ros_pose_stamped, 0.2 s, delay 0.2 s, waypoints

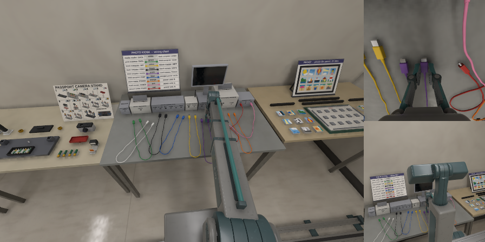R 761 -111 870, 3 0 -100, -10 -100 0, 16. Base. Camera 34 162 1659, 68 -7 -73, -10 -100 0
pose: {position: {x: 0.7605, y: -0.1106, z: 0.8700}, orientation: {x: 0.999, y: -0.049, z: 0.016, w: 0.001}}
gripper: {position: 0.0161}
base: {forward: 0.0000, left: 0.0000, turn_left: 0.000}

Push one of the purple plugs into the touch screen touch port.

pose: {position: {x: 0.7605, y: -0.1106, z: 0.8800}, orientation: {x: 0.999, y: -0.049, z: 0.016, w: 0.001}}
gripper: {position: 0.0002}
base: {forward: 0.0000, left: 0.0001, turn_left: 0.000}
